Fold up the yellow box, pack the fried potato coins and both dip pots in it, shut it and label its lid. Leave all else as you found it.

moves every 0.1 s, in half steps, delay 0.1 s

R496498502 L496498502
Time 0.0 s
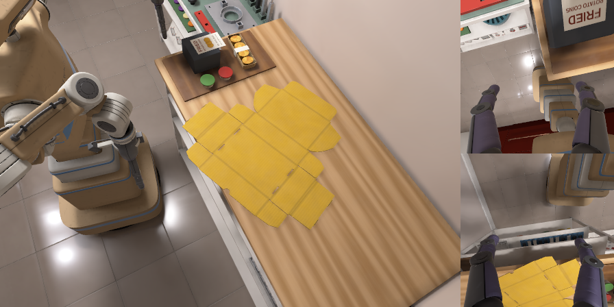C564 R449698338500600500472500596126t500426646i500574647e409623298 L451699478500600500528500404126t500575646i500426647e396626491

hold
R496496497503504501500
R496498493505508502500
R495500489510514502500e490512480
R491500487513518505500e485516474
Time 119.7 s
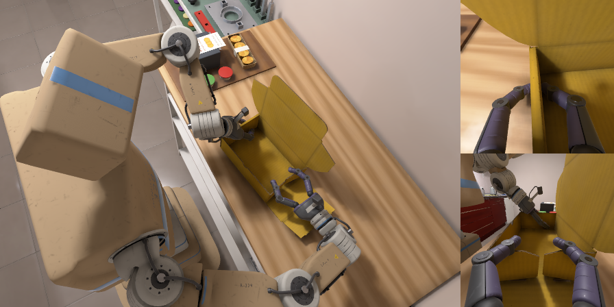C564 R557716336441507580580500559054t500464645i500535646e547680253 L533730387558569542557502418007t500512646i500489646e480647394

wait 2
Lt500478488i500530482
Lt500475486i500533479
Li500534479
Lt500475486
hold
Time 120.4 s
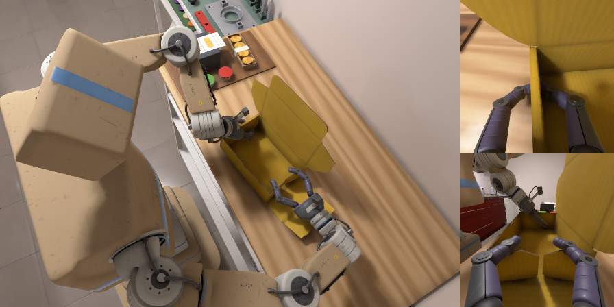C564 R557716336441507580580500559054t500464645i500535646e547680253 L533730387558569543558502418005t500511645i500490646e481647394

hold
Lt500481490i500526485
Lt500486493i500520490
Lt500489495i500515493
Lt500491496i500512494
Lt500493497i500510496
Lt500494498i500508497
Li500507497
Lt500495498i500506497
Li500505498
L502518508t500495498
L502510508512496492500t500496498i500505498e509512460
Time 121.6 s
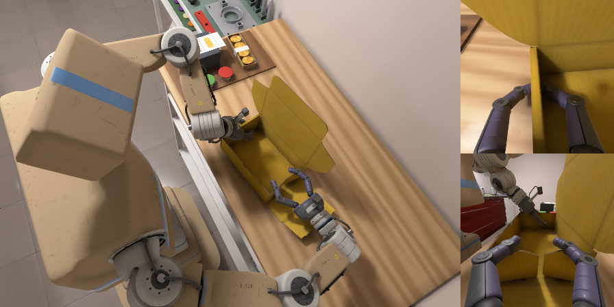C564 R557716336441507580580500559054t500464645i500535646e547680253 L533730387558569543558502418007t500512646i500489646e481647394

L504500505
L505492502513494491500
L504492500t500496499i500504499
L504496498e506518477
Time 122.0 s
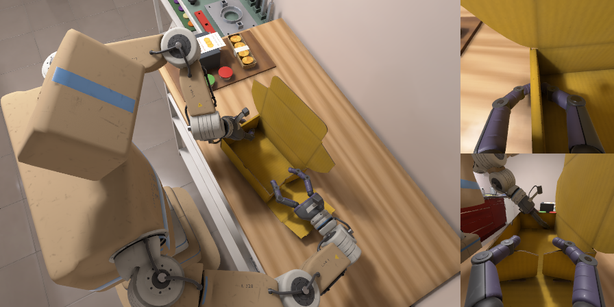C564 R557716336441507580580500559054t500463646i500534646e547680253 L533729387558568545558503419007t500512646i500489646e481646391

L502504499507498496500i500505498
L501512502t500498499
L501520502
L501526502
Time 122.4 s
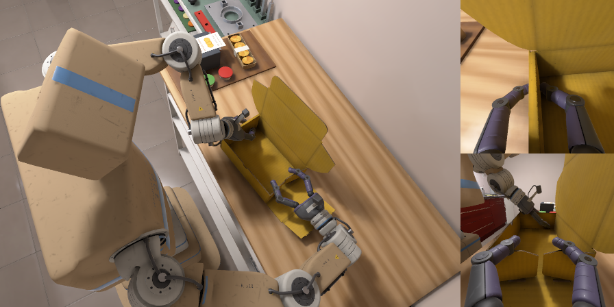C564 R557716336441507580580500559054t500463646i500534646e547680253 L534728387559566547559505419007t500511646i500488647e481647390

L503532501
L504538503
L502536504
Lt500498499i500506498
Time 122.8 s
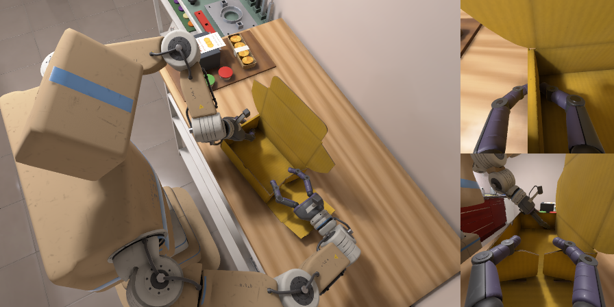C564 R556716336441507580580500559054t500464646i500535646e547680253 L534729386558568545558504419007t500511645i500487647e481647392

L503534505
hold
L504530507i500505499
L503518505t500499500i500502500
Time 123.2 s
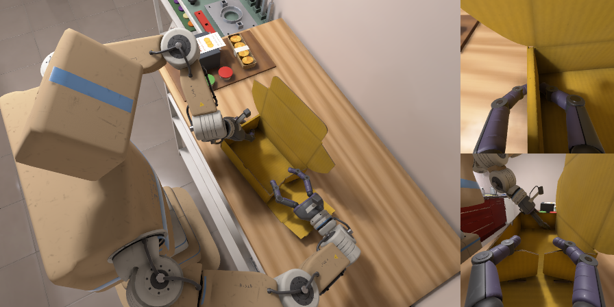C564 R556716336441507580580500559054t500464646i500535646e547680253 L533730386557570543558504418007t500510645i500487647e481647392

L503504505t500501500i500499500
L503502505t500502500
Li500499499
hold
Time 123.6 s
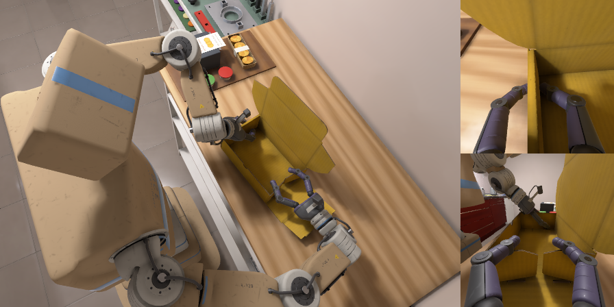C564 R557716336441507580580501559054t500463646i500534646e547680253 L534729386558568545559504419010t500512645i500485647e481647391

hold
L501516502t500501500
L501524502t500502500
L499532503i500501500
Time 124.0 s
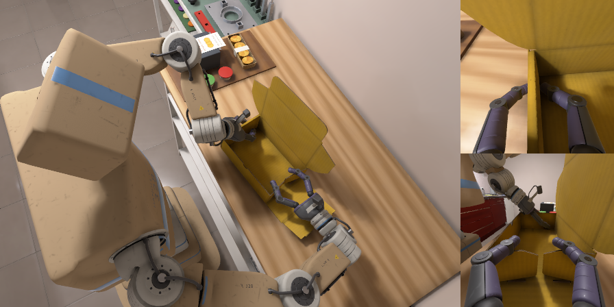C564 R557716336441507580580500559054t500463646i500534646e547680253 L534729386558567546559504419012t500513645i500485646e481647390

L500538504i500501500e508544480
L501538506e508544476
Lt500500501e507546472
L502534508
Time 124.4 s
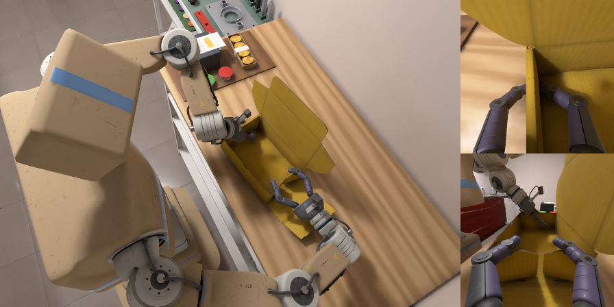C564 R557716336441507580580500559054t500463646i500534646e547680253 L534730386557570543558504418014t500514645i500484647e481648393

hold
Li500502500
hold
L503528510
L500514509e510516453
L500502509i500503499
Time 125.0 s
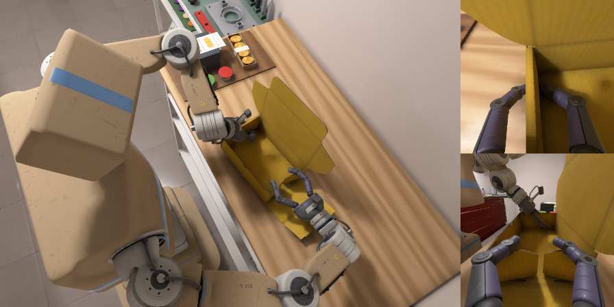C564 R557716336441507580580500559054t500463646i500534646e547680253 L534730385556571543558504418014t500514646i500484647e481648394

L500502509
L499506507
L498514505
L500524504
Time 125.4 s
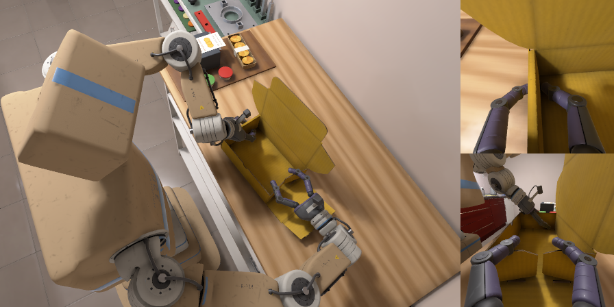C564 R557716336441507580580501559054t500462646i500533646e547680253 L534729386558568546559505419012t500514646i500486647e481647391

L500532504
L498538505
hold
L500536509i500501500
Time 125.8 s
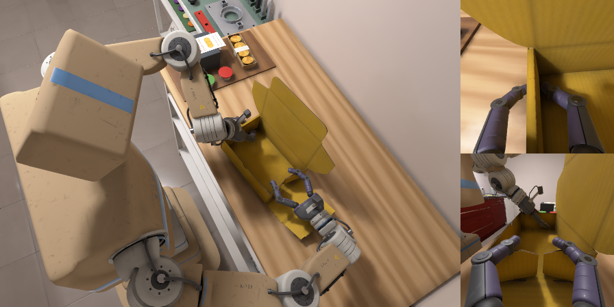C564 R557716336441507580580501559054t500463646i500534646e547680253 L534730386557569545559504419012t500514646i500486647e481647391

hold
Li500502499
L501528511
L501514511
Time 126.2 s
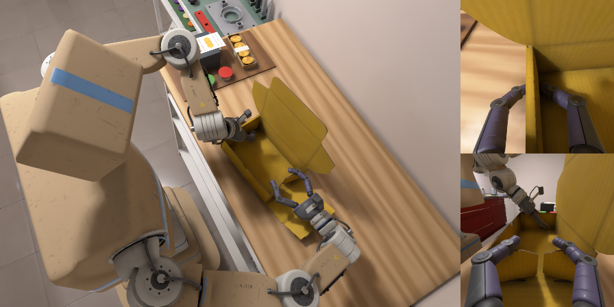C564 R557716336441507580580501559054t500463646i500534646e547680253 L534730385556571543558504419013t500514646i500485647e481647392

L501502511
L501502511
L499506507
L498514505
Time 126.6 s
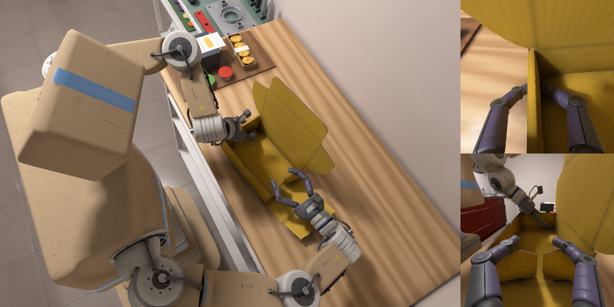C564 R557716336441507580580501559054t500462646i500533646e547680253 L534729386557568546559505420012t500514646i500486646e481647391

L498524505
L498532505i500501500
L499538507
hold
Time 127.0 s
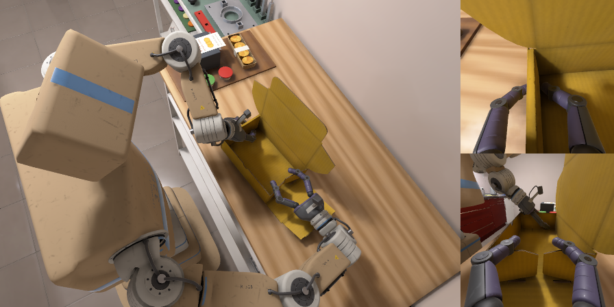C564 R557716336441507580580501559054t500463646i500533646e547680253 L534729386557569546559505419012t500514646i500486646e481647391

Li500501500
hold
hold
L500532513t500495500
L498532514i500501500
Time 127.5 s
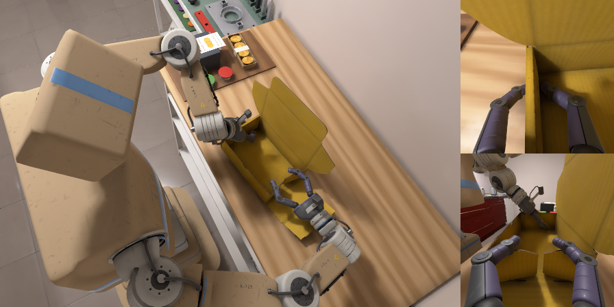C564 R557716336441507580580501559054t500463646i500534646e547680253 L534730385556571544558504419013t500514646i500485647e481647392

Lt500494500
Lt500494500
Lt500497498i500505498
Lt500497498i500506498
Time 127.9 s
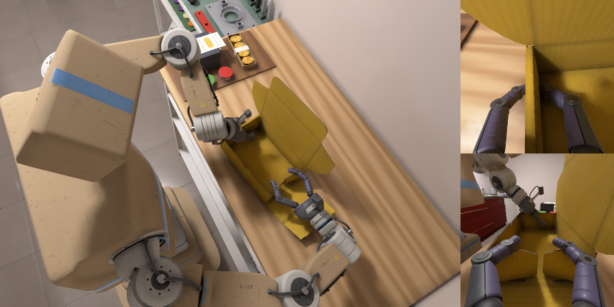C564 R557716336441507580580501559054t500463646i500534646e547680253 L534730385556571543558504419008t500509647i500485647e481647392

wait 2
L498540514
L499548516
R501500502500500500500 L501500502500500500500
hold
R499500503
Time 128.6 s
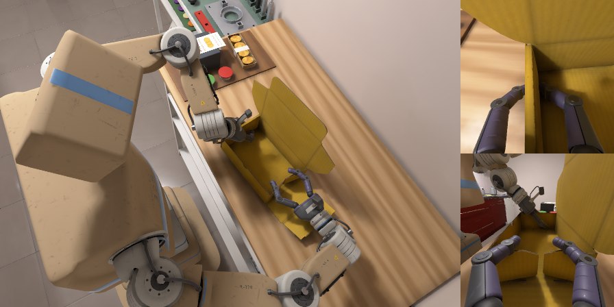C564 R557716336441507580580501560054t500463646i500534646e548680253 L533730385552575540558504418008t500509646i500485647e480646395

L496500500i500506498
hold
hold
R494508501 L495496504507500488500e505500478
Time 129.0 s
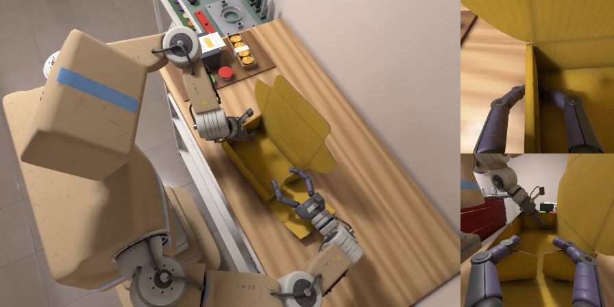C564 R557716336441507580580501559056t500462646i500535646e548680252 L534730386554573543558504419006t500508646i500486647e481646393

R494512501 L495492507512498483500t500499500i500502499
R496516500 L494492510511500486500t500501500i500499500
R496518500 L494498510506500490500t500502499i500497500e503502483
R496518500 Lt500502499i500496500
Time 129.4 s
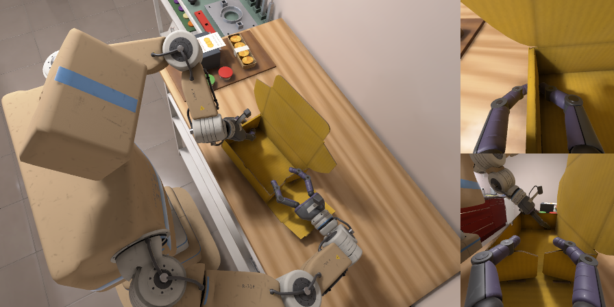C564 R557716336440506580580500560055t500463646i500535646e547680253 L534729386557568546559504420007t500510646i500486647e481646390

R496518500 L495502507i500499500
L495502507503502496500
hold
Lt500497499
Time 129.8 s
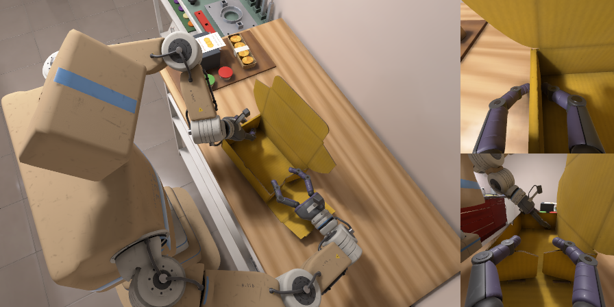C564 R557716336440507580580500560053t500464646i500534646e548680254 L534728387558567547560504420013t500514646i500484647e481645388

hold
L496504506
L496508506t500497499
L495512507t500497499
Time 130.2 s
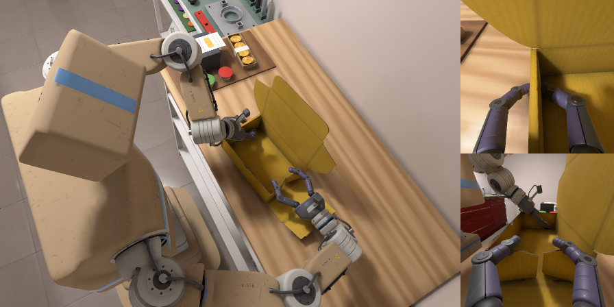C564 R557716336440507580580500560053t500464646i500534646e548680254 L534728387558567547560505420012t500513646i500484647e481645388

L495518507t500497499
L495524509
L495530509t500497499
L495536509e506540495
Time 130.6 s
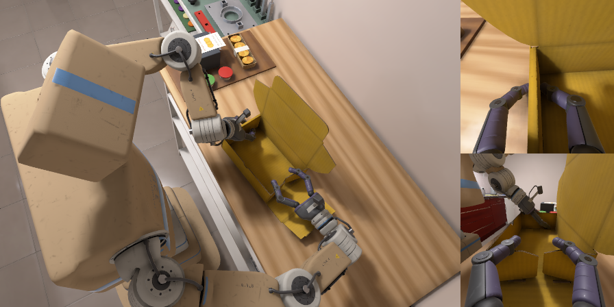C564 R557716336440507580580500560053t500464646i500534646e548680254 L534729386557569546560504420011t500512646i500484647e481645389

L496536511e507544492
L497536512
hold
Lt500498500
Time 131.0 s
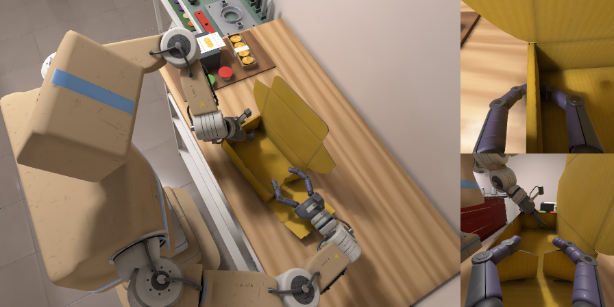C564 R557716336440507580580500560053t500464646i500534646e548680254 L533730386555572543559504419010t500511645i500484647e481646392

hold
Lt500499500
Lt500506500i500497500
L500530513512498479500t500507500
L501528511511498472500t500508500
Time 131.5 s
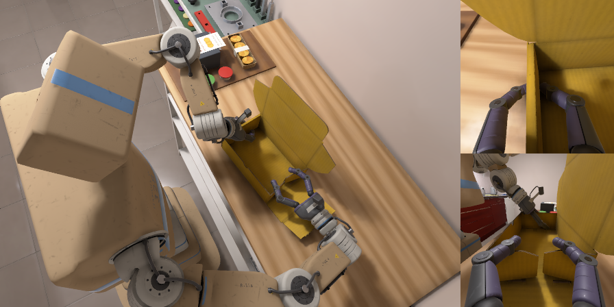C564 R557716336440507580580500560053t500464646i500534646e548680254 L533730386555572543558503419013t500513646i500483647e481646393

L502526508512498470500t500504500i500499500
L501526506512498470500e515554462
L499530507512498474500e516554463
L497532508e513552463
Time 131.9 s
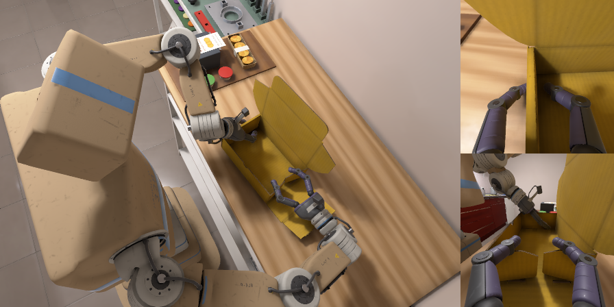C564 R557716336440507580580500560053t500464646i500534646e548680254 L534729385561567541558497419021t500519646i500481647e481647393

hold
Li500502499
hold
Li500503499
L497536512
L497548512i500504499
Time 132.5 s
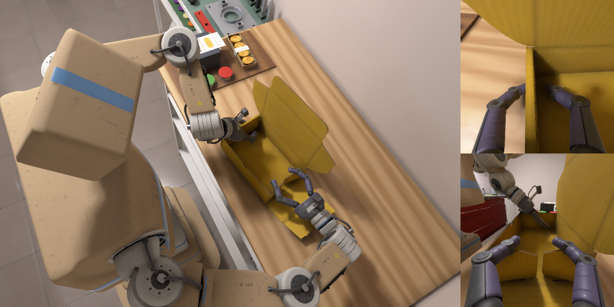C564 R557716336440507580580500560053t500464646i500533646e547680254 L534729385562567540558496418022t500519646i500480647e481647394

L496562515
R501500502500500500500 L501500502500500500500t500501500i500503499
hold
R499500503 Li500506499
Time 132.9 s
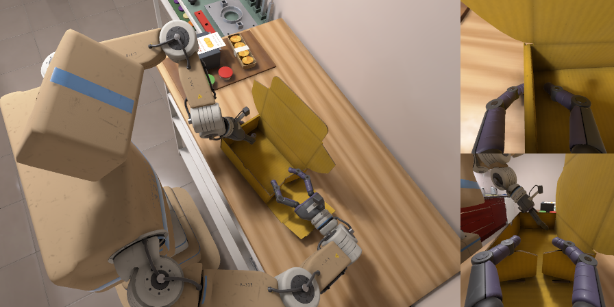C564 R557716336440508580580501560054t500463646i500533646e548680254 L534728384558574535557495418025t500519646i500478647e479645397

hold
Li500505499
hold
L495500503t500499500
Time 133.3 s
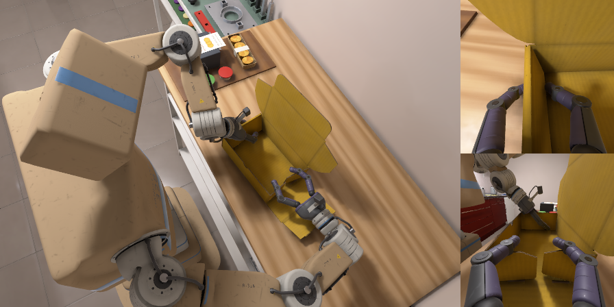C564 R558716336440507580580500560056t500462646i500535646e548679253 L535729385560569539558496418025t500520646i500479647e480646395

L495498507507498492500t500495498i500509497
L494494510513496489500t500492497i500513495e507504468
L494492510514498489500t500492497i500512496
L493492508513500489500
